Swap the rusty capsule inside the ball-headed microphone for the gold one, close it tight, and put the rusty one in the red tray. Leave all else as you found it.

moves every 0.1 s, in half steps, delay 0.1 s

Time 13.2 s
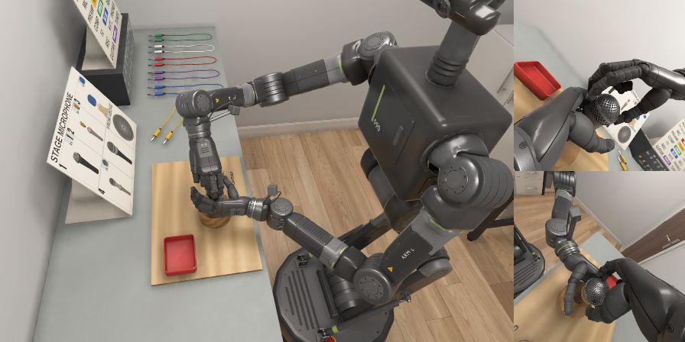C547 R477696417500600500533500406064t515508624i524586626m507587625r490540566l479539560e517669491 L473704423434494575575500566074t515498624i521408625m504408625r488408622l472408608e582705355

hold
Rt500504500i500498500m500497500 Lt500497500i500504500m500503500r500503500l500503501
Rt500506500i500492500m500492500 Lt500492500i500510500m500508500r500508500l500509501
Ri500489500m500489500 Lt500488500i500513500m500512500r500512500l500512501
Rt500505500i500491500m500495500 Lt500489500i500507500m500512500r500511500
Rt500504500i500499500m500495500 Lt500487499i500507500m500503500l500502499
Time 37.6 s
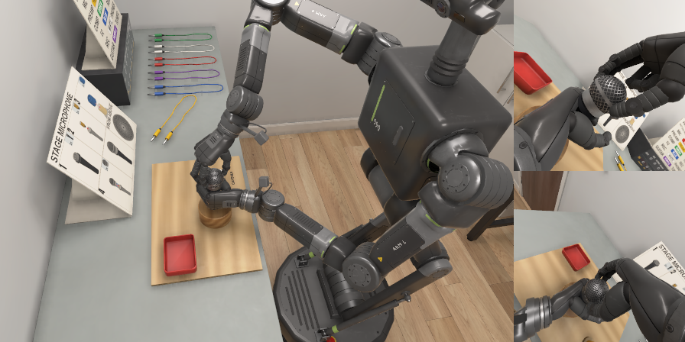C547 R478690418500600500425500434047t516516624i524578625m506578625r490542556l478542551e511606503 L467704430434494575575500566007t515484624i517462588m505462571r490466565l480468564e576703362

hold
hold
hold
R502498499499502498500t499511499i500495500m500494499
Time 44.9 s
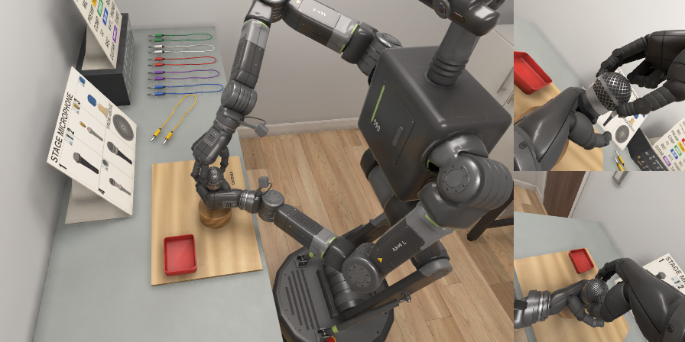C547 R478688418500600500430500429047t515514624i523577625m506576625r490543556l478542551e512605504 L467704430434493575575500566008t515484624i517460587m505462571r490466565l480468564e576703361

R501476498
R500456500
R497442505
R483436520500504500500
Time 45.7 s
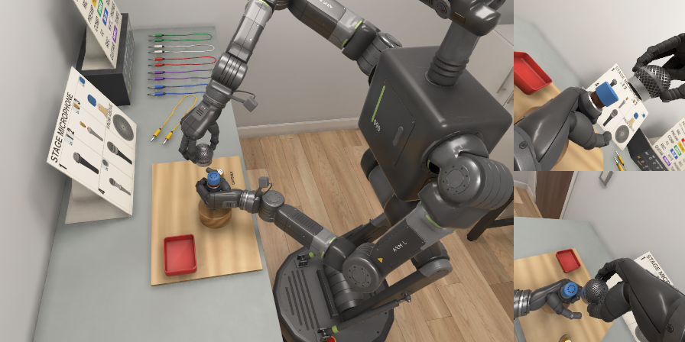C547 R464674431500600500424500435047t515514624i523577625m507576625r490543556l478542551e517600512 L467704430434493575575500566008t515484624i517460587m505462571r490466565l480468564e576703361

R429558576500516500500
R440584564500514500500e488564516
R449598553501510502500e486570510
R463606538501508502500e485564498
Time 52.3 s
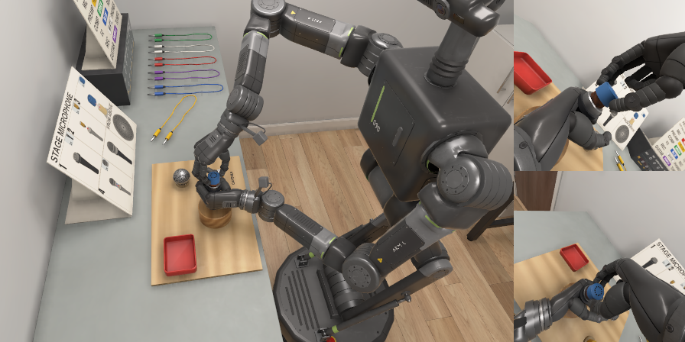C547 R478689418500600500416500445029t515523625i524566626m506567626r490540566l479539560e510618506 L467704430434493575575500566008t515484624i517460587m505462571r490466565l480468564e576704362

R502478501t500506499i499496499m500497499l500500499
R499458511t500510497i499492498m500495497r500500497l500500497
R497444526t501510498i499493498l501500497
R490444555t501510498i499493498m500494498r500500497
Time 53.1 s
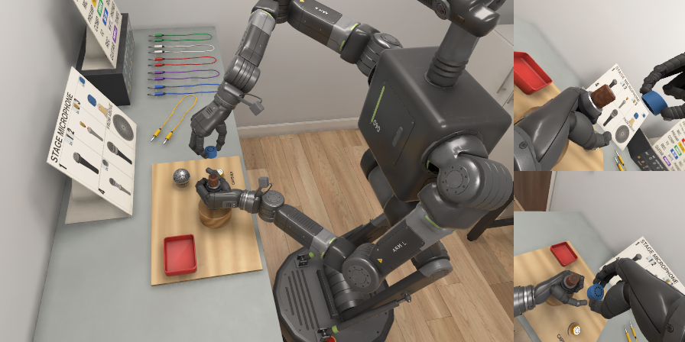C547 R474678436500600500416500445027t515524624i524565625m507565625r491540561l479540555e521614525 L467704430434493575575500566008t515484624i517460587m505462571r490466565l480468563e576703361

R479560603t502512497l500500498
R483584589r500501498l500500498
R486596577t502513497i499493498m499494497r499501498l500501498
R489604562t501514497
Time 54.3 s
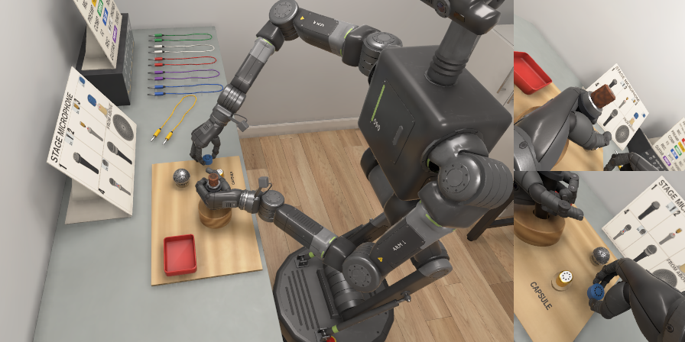C547 R467726467501600500416501445026t515524624i524565625m506565625r490543556l478541551e527636533 L467704430434494575575500566008t515484624i517460587m505462571r490466565l480468564e576703361

R502518499
hold
hold
hold
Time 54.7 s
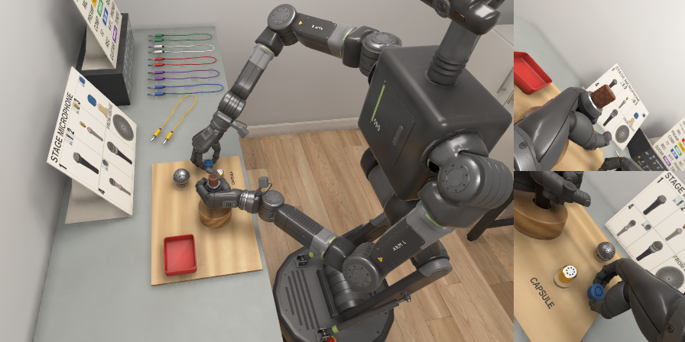C547 R467729467500600500416500445026t515524624i524565625m506565625r490543556l478541551e527637532 L467704430434493575575500566008t515484624i517460587m505462571r490466565l480468563e576703361

Rt501507499i499496499m500497499
R502496499t500499500i500499500m500499500
Ri500501500m500501500
Rt500499500i500502500m500502500
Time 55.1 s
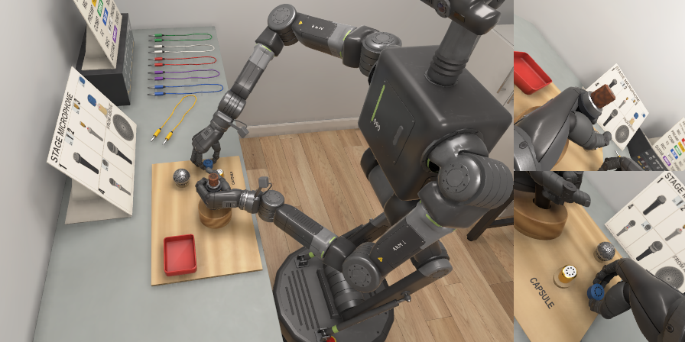C547 R467729467500600500416500445029t515522624i524566626m506566625r490543556l478541551e527637532 L467704430434493575575500566008t515484624i517460587m505462571r490466565l480468563e576703361

R501496498t500499500i500503500m500503500
R501494498t500498500i500503500m500503500
R503484497t500494500i500508500m500507500r500500503l500500502
R503468497501500502500t500496500r500499504l500499503
R505440494500500506500t500498500m500505500r500498507l501498506
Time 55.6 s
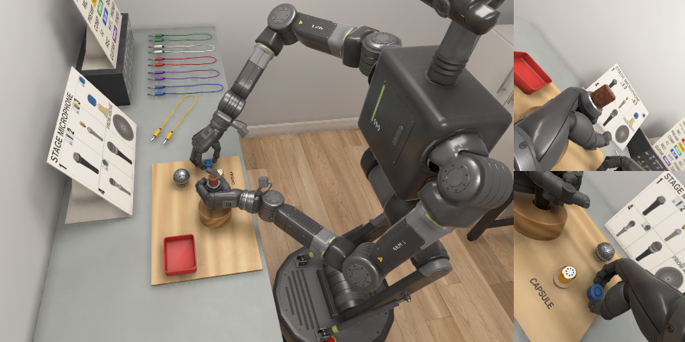C547 R467728467500600500416500445038t515519624i524572626m506572625r490543557l478541552e527636533 L467704430434493575575500566008t515484624i517460587m505462571r490466565l480468563e576703361

R505412490498500513500l500499503
R511388480496500522500r500500504
R514376464495500531500r500500502l500500502e535480531
R521376444493500538500r500500502e526488524
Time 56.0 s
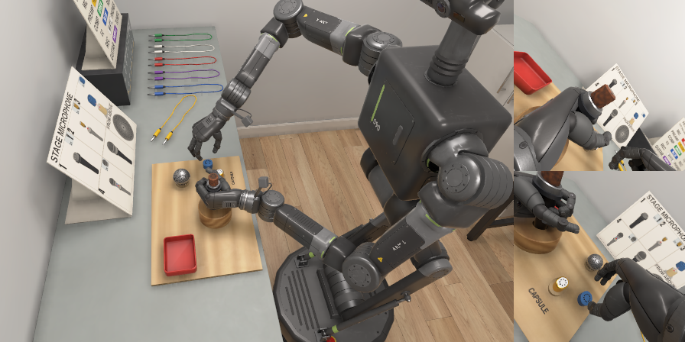C547 R468710464489599498417490445042t515518624i524575626m506575625r490541564l478540556e533632539 L467704430434493575575500566008t515484624i517460587m505462571r490466565l480468563e576703361

R524384426491500540500e509498508
R527402408487498533500r500500502l500500502e486504488
R528418391486498523500r500499501
R527442377492498500500
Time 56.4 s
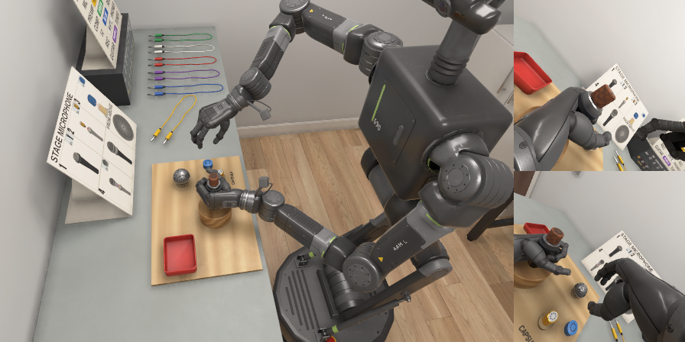C547 R471688449465593491423466447042t515518624i524575626m506575625r490541566l478540558e531632537 L467704430434493575575500566008t515484624i517460587m505462571r490466565l480468564e576703361

R525464369499498477500
R517494378510500457500l501499501 L501498498
R514518393518500449500
R512534429516500457500
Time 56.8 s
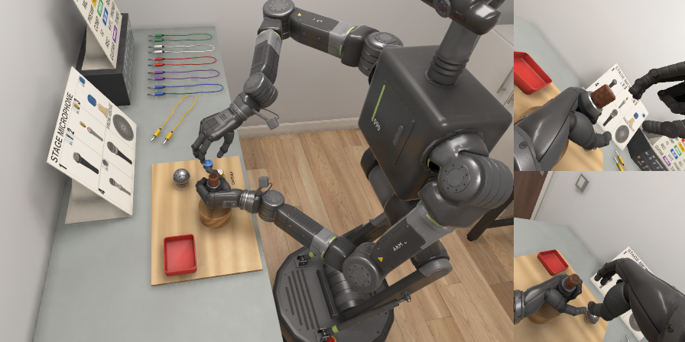C547 R476683425482598493418481446042t515518624i524575626m506575625r490540566l479539560e514627516 L467704430434493575575500566008t515484624i517460587m505462571r490466565l480468564e576703361

R509538462512500471500
R507532488506500486500e487502472
R503520497
R502508499
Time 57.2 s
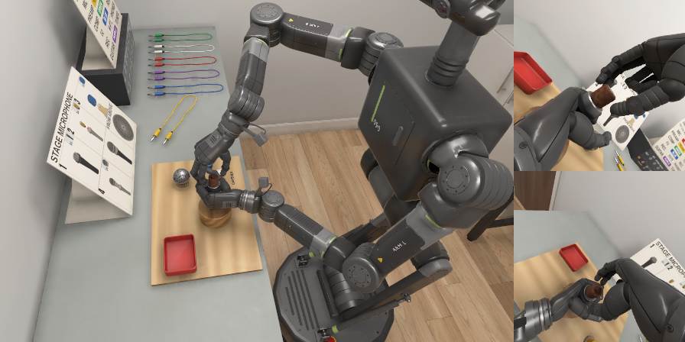C547 R478691418500600500416500445042t515518624i524575626m506575625r490540566l479539560e510626508 L467704430434493575575500566008t515484624i517460587m505462571r490466565l480468563e576703362

hold
R501500498
hold
hold
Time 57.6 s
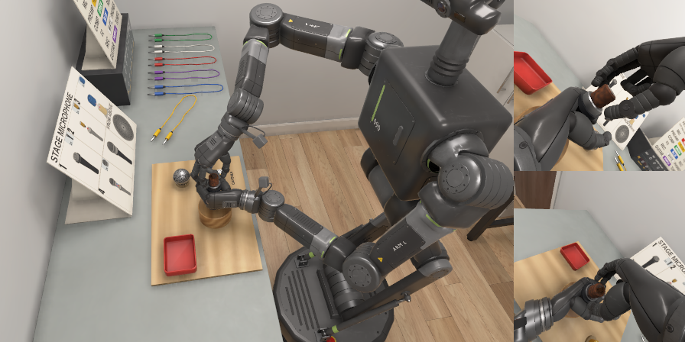C547 R478692418500600500416500445042t515518624i524575626m506575625r490540566l479539560e510627508 L467704430434493575575500566008t515484624i517460587m505462571r490466565l480468563e576703362

Rt500505500i500494500m500495500
hold
Rt500505500i500494500
Rt500504500i500494500m500495500
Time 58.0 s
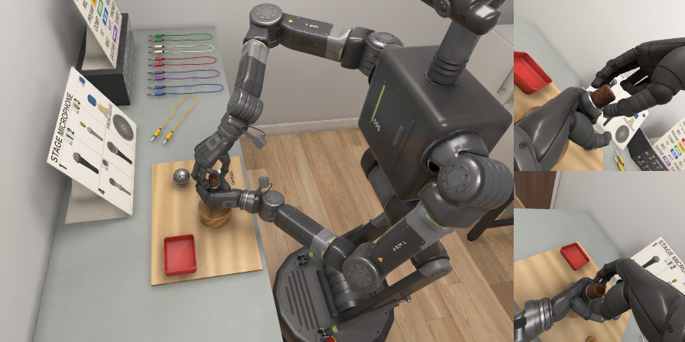C547 R478692418500600500416500445033t515522624i524570626m506570625r490540566l479539560e510627508 L467704430434493575575500566008t515484624i517460587m505462571r490466565l480468563e576703362

Rt500504500i500494500m500495500
Rt500504500i500494500
Rt500504500i500494500m500495500
Rt500504500i499499499m500495500
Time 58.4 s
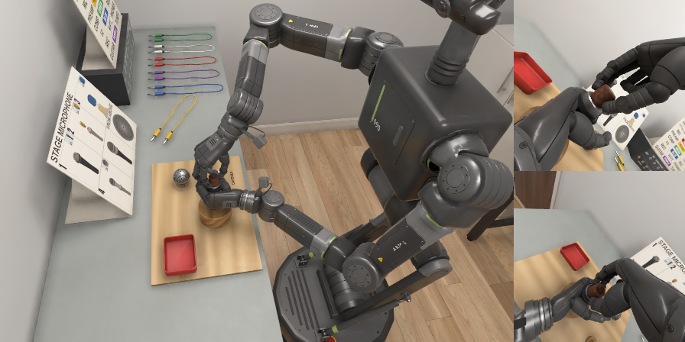C547 R478692418500600500416500445023t515527624i524564626m506565625r490540566l479539560e510627508 L467704430434493575575500566008t515484624i517460587m505462571r490466565l480468564e576703362

Rt499500500
Rt500502500i499496499m501500500
R504498499500498500500t501516495i499488497m500494497r500501498l500501498
Rt503528490i498483495m500488494r500500497l501500497
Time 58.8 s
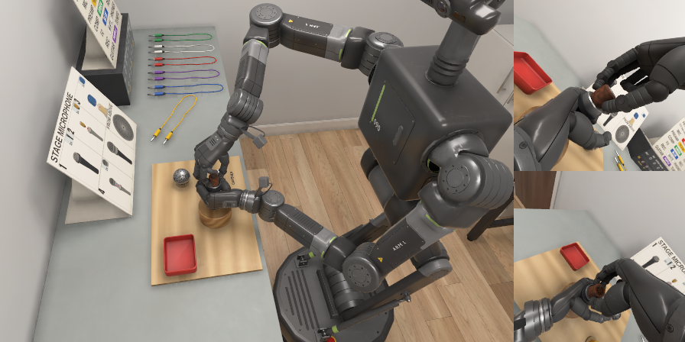C547 R478692418500600500417500445021t515527625i524563626m506563625r490540566l479539560e510627508 L467704430434493575575500566008t515484624i517460587m505462571r490466565l480468564e576703362

R504498499500500500500t503529489i497483494m499487494
Ri497483494m499487494r500500497l501500497
R503492497i497482494r500500497
R502488499t503528489m500487494l500500498
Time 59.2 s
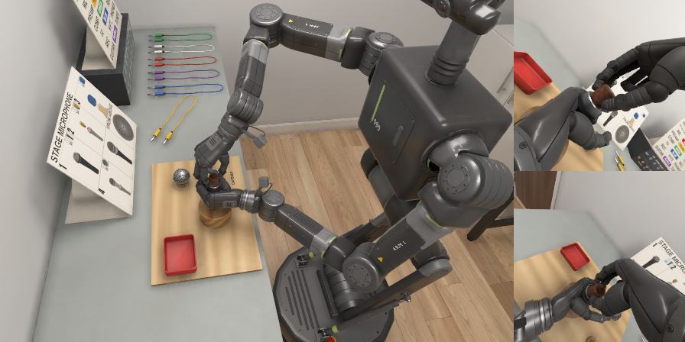C547 R478692418500600500417500445018t515529624i525563626m506562625r490540562l479539556e510627508 L467704430434493575575500566008t515484624i517460587m505462571r490466565l480468564e576703362

R501484498t503529489m500486494r500500497l500500498
R503480497t504532486i495480493m500485493l500500498
R503474497t504536483i495479491m499483491r500501497l500501498
R503470497t505538482i495477491m499482491l500501498
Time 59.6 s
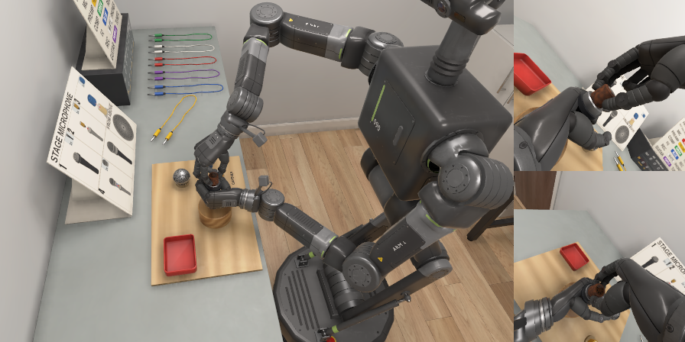C547 R478690418501600500416501445018t515530624i524563626m506563625r490540559l479540553e510626509 L467702430434494575575501566008t515484624i517460587m505462571r490466565l480468563e576703362

R503466497i496477490r500501498
R504472499l500501498
Rt505537482r499501499
hold
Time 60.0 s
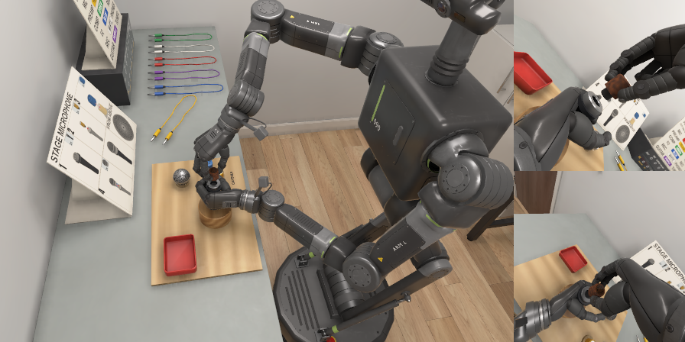C547 R478685418500600500417500445018t515530624i525562626m507562625r490541557l478541551e511624509 L467704430434494575575500566008t515484624i517460587m505462571r490466565l480468563e576703362

hold
R498488492t505535484i495479491m499483491r500502499l500501500
R492478480t505531487i495482493m499485493
R478472456t504528489i496483494m499486494
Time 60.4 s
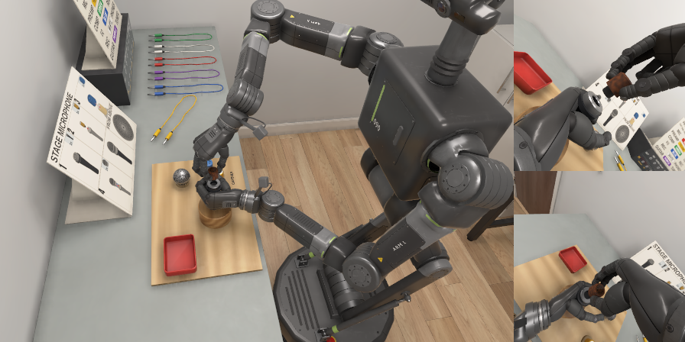C547 R476683416500600500417500445018t515529624i525562626m507563625r490543556l478542551e510623508 L467704430434494575575500566008t515484624i517460587m505462571r490466565l480468563e576703362

R465474433t504526490i496484494m498487494
R452490412t504524491i497484494m499488495
R445512402t504523492i496485495m499489495
R445542402t504522492
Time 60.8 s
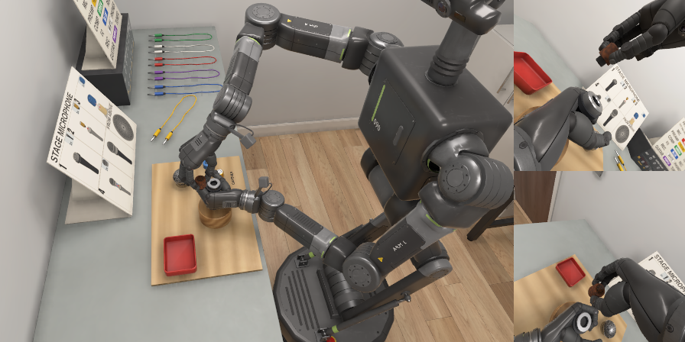C547 R468682401501600500417501445018t515529624i525562626m506562625r490543556l478542551e505623491 L467704430434494575575500566008t515484624i517460587m505462571r490466565l480468563e576703362

R450562411t503522493i497486495m500490496
R462582428
R470592442
R480592460t503522493m499491496
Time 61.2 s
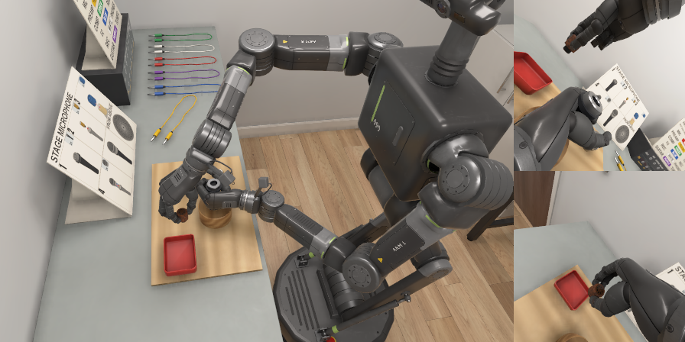C547 R458699384501600500417501445019t516528624i525562626m506562625r490543556l478542551e504632473 L467704429434493575575500566008t515484624i517460587m505462571r490466565l480468563e576703362

R486584475i497487496
R492570488
R498556492
R501538498
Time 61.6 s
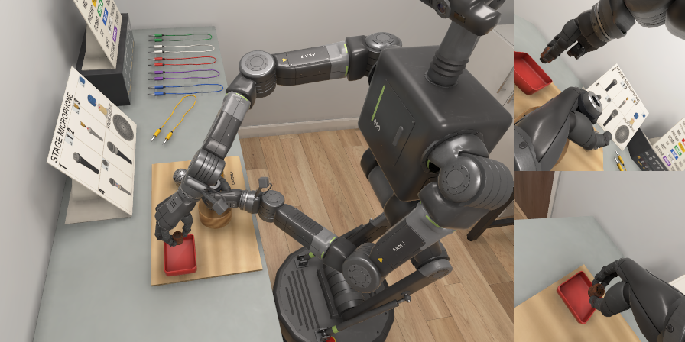C547 R457712382501600500417501445018t516529624i525562626m505562625r490543556l478542551e506641466 L467704429434493575575500566008t515484624i517460587m505462571r490466565l480468563e576703362

R502524499
R501510502
hold
R502498499
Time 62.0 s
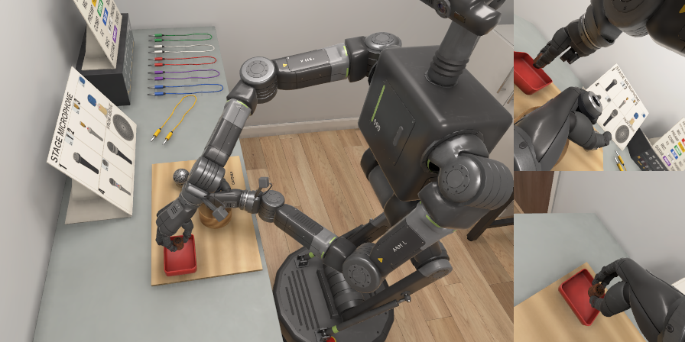C547 R457715381500600500417500445018t516529624i525562626m505562625r490543556l478542551e506643465 L467704429434493575575500566008t515484624i517460587m505462571r490466565l480468563e576703362

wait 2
R502504501
R502514501t502521493
R502526501
R502534499
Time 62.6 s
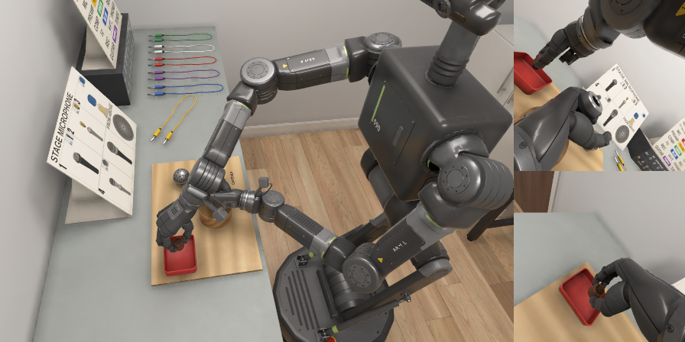C547 R457717381500600500417500445018t516529624i525562626m505562625r490543556l478542551e507645464 L467704429434493575575500566008t515484624i517460587m505462571r490466565l480468563e576703362

R502536499
R504532499
R502522499
R502510499
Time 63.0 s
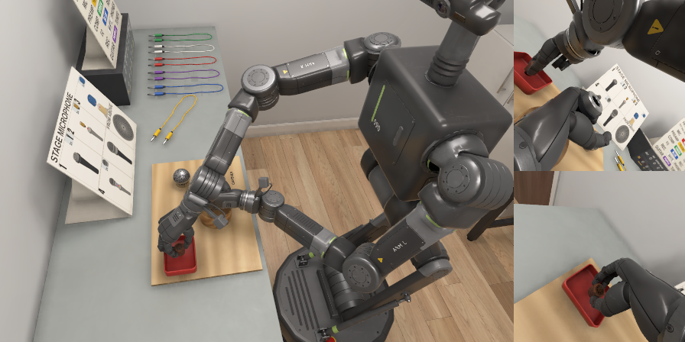C547 R457724381500600500417500445018t515529624i525562626m505562625r490543556l478542551e508649462 L467704429434493575575500566008t515484624i517460587m505462571r490466565l480468563e576703362

R502504501
hold
hold
R502498501t501511497i498493498m500496498
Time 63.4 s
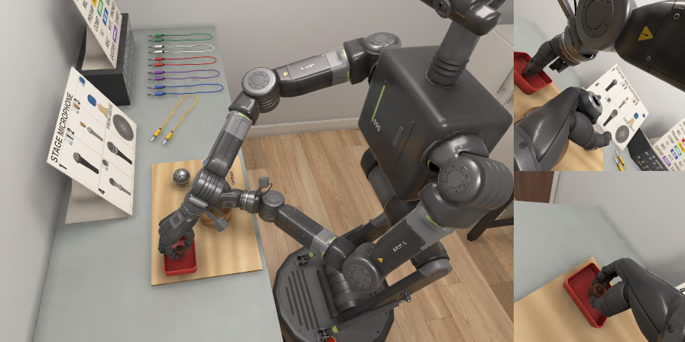C547 R457725381500600500417500445018t515529624i525562626m505562625r490543556l478542551e508649462 L467704429434493575575500566008t515484624i517460587m505462571r490466565l480468563e576703362

Rt500499500i500499500m500499500
R502496499i500501500m500501500
Rt500499500i500502500m500502500
R502496499t500499500i500503500m500503500
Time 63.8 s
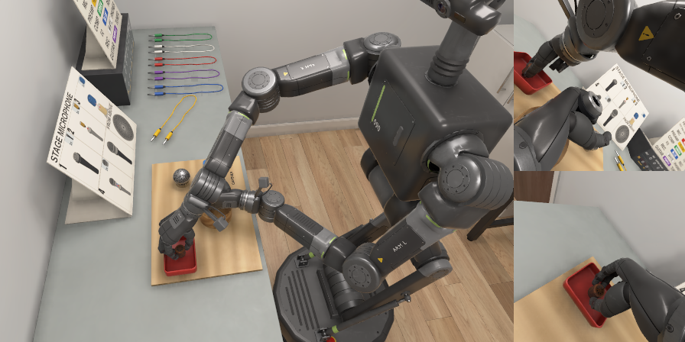C547 R457725381500600500417500445022t515526624i525564626m505563625r490543556l478542551e508649462 L467704429434493575575500566008t515484624i517460587m505462571r490466565l480468563e576703362

R502494499t500498500i500503500m500503500
R502486501t500492500i499510499m500508500r500498503l501498502
R502476501t500492500i499510499m501509500r500497504l500499503
R502454501499500502500t500494500i499507499r500498506l501498506
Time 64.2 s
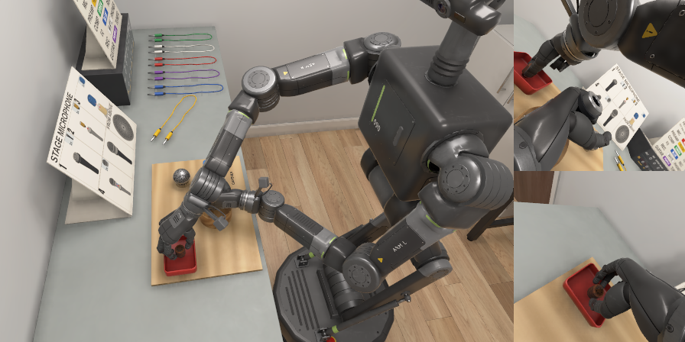C547 R457723381500600500417500445036t515521624i524572626m506571625r490541558l478541553e508648463 L467704429434493575575500566008t515484624i517460587m505462571r490466565l480468563e576703362

R503430503497500505500t500499500l500499504
R505408511496500507500
R508392519493500511500r500500502l500500502
R514384531488500516500r500500502
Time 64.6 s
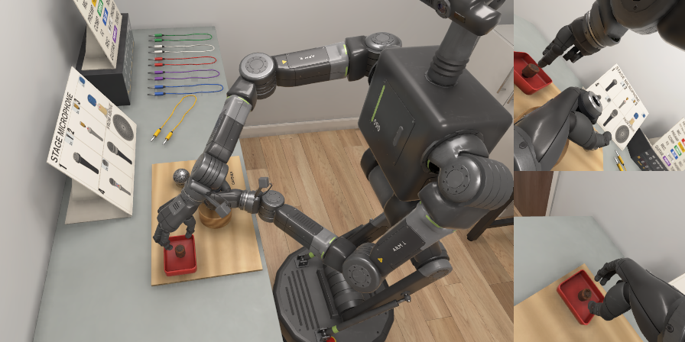C547 R457707383495600497417494445040t515519624i524574625m506574625r490540563l478540557e505639471 L467704429434493575575500566008t515484624i517460587m505462571r490466565l480468563e576703362

R520382544485500521500r500500502
R525388561483500526500r500500502l500500501
R529396577483500528500r500500502
R536414591485500527500l501500501
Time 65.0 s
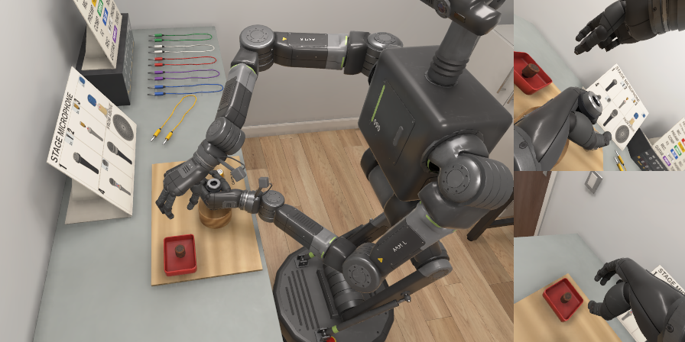C547 R461685394478597486419474447040t515519624i524574625m506574625r490540565l478540558e505630491 L467704429434493575575500566008t515484624i517460587m505462571r490466565l480468563e576703361

R539430601489500526500
R540454611496502520500
R540476618502502512500l500499501
R541500621507502502500
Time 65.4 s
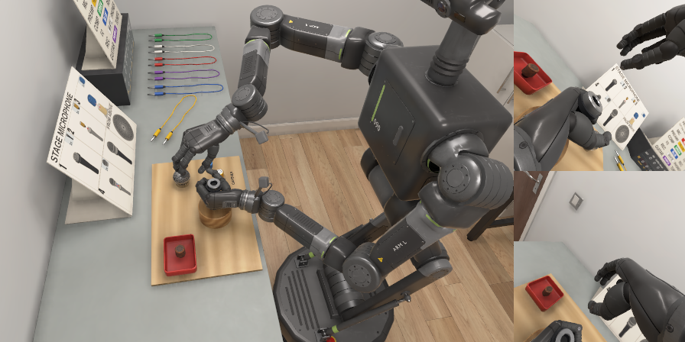C547 R467674416464591482424460449040t515519624i524574625m506574625r490540566l479539559e514628515 L467704430434494575575500566008t515484624i517460587m505462571r490466565l480468563e576703361

R540522618512500492500
R535548609515500481500
R530564598517500474500
R525580584516500470500e541496544
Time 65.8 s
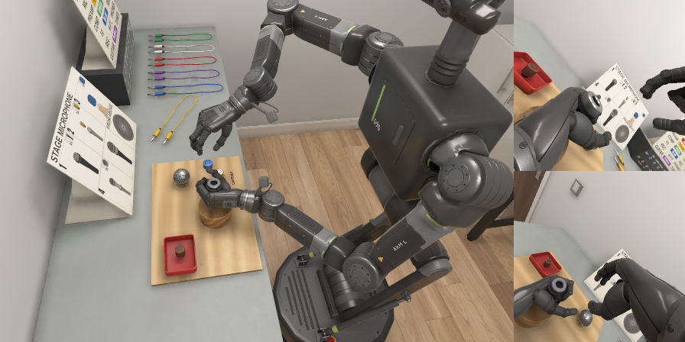C547 R474682439473596490420472446040t515519624i524574625m506574625r490540566l479539560e526628532 L467704430434494575575500566008t515484624i517460587m505462571r490466565l480468563e576703361

R521588569514500471500e524500524
R515590550511500474500
R511590536508500477500
R508580525505500482500
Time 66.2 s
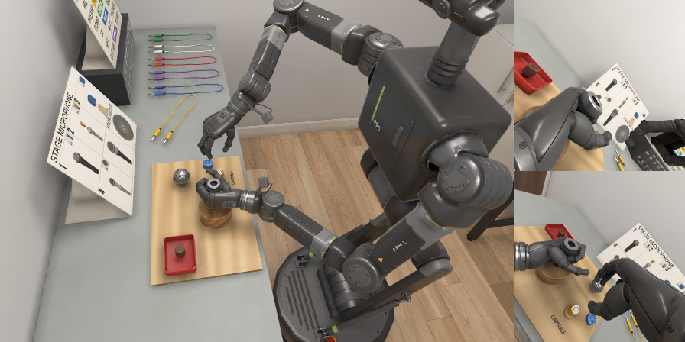C547 R478703451493600498417493445040t515519624i524574625m506574625r490540566l479539560e529630535 L467704430434494575575500566008t515484624i517460587m505462571r490466565l480468563e576704361

R505570515504500486500
R502560508503500491500
R503550503503500495500
R502534501501500498500
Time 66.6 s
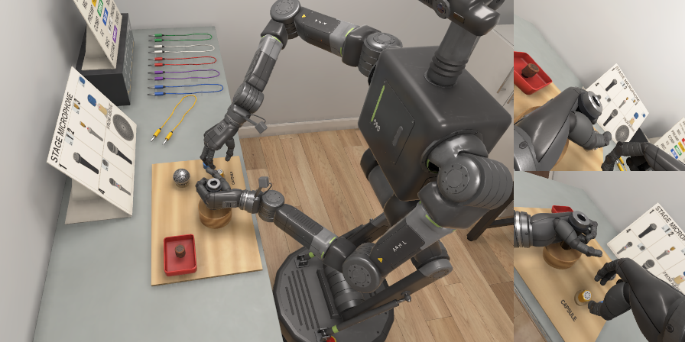C547 R479714453499600500417499445040t515519624i524574625m506574625r490540566l479539560e527634534 L467704430434494575575500566008t515484624i517460587m505462571r490466565l480468563e576703361

R502522499
hold
hold
hold
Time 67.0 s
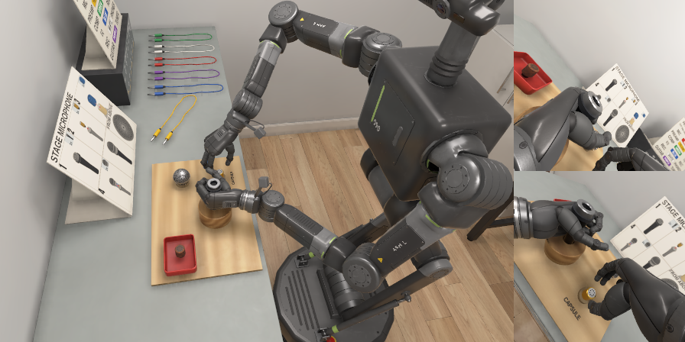C547 R479717453500600500417500445040t515519624i524574625m506574625r490540566l479539560e527635533 L467704430434494575575500566008t515484624i517460587m505462571r490466565l480468563e576703361

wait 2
R502502499
R502508499
R502518499
R501526498
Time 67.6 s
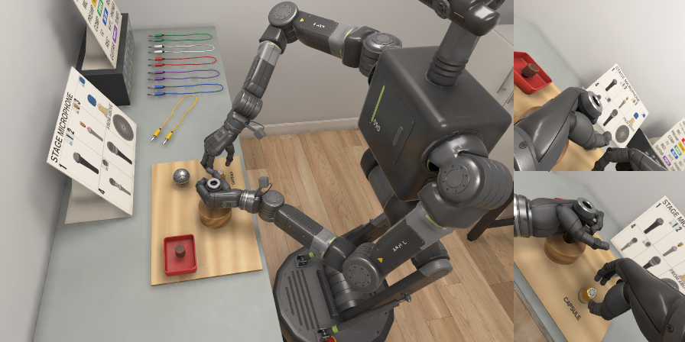C547 R479719453500600500417500445040t515519624i524574625m506574625r490540566l479539560e527636533 L467704430434494575575500566008t515484624i517460587m505462571r490466565l480468563e576703361

R499530498
R500528500
R502520499
R502512499
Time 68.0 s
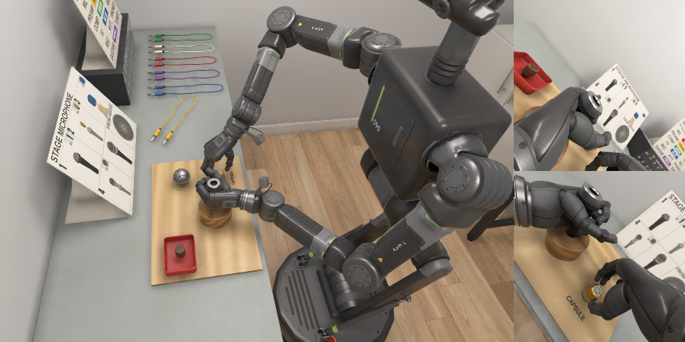C547 R478725453500600500417500445040t515519624i524574625m506574625r490540566l479539560e526640531 L467704430434494575575500566008t515484624i517460587m505462571r490466565l480468563e576703361

R501506498
hold
hold
hold
Rt500505500i500495500m500495500
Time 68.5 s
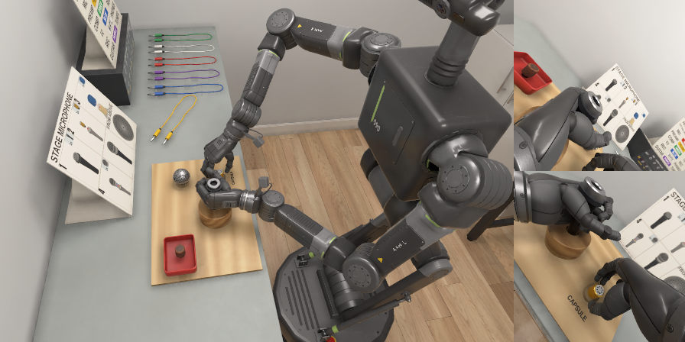C547 R478726453500600500417500445040t515519624i524574625m506574625r490540566l479539560e526640531 L467704430434494575575500566008t515484624i517460587m505462571r490466565l480468563e576703361

hold
Rt500505500
Rt500504500i500495500m500495500
Rt500504500i500495500m500495500
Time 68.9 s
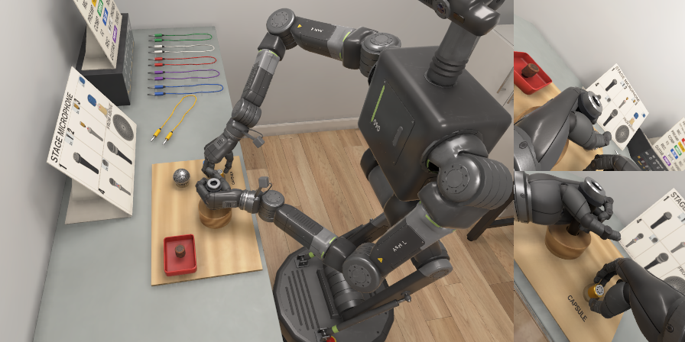C547 R478726453500600500417500445029t515525624i524569625m506569625r490540566l479539560e526640531 L467704430434494575575500566008t515484624i517460587m505462571r490466565l480468563e576703361

Rt500504500
Rt500504500i500495500m500495500
Rt499500500i500495500m500495500
Rt500501500i499500500m500499500
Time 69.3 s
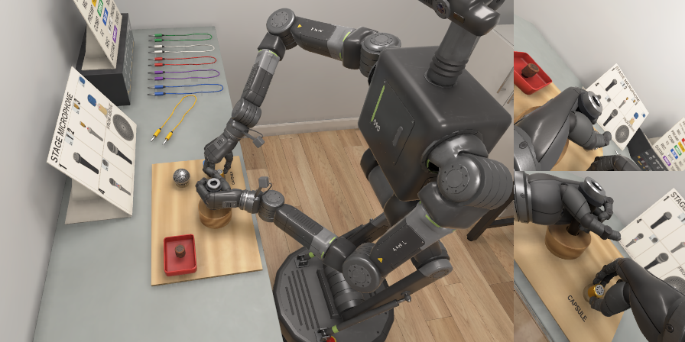C547 R478726453500600500417500445022t515527625i524564626m506564626r490540566l479539560e526640531 L467704430434494575575500566008t515484624i517460587m505462571r490466565l480468563e576703361

R502496499t501513497i499496499m500496498r500500499l500501499
R504486499t502525492i498491497m499491496r500500497l501500497
R504470499t503532487i498485494m499486493
R501442498t503529488r500500497l501501497e502464508
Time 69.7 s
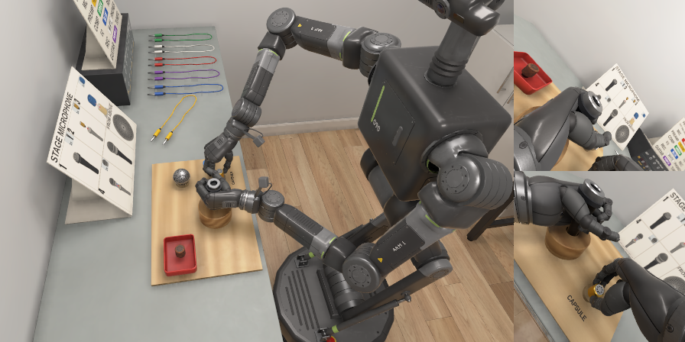C547 R478723453500600500417500445019t515531624i524564625m506564625r490540564l479539558e526639532 L467704430434494575575500566008t515484624i517460587m505462571r490466565l480468563e576703361

R501418496t503529488i497483494m500484493r500500497l501500497
R500392492
R502378485501500498500r500500497l500500498
R501364475
